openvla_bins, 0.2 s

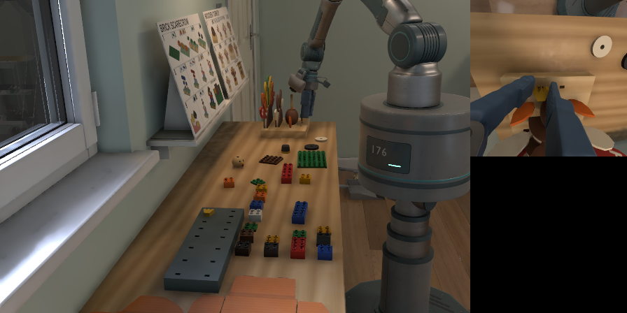R 282 -168 2075, -8 98 19, -46 14 -88, 26. Base. Camera 569, -4 -95 -31

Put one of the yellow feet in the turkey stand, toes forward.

129 131 128 126 127 127 59 128 128 128
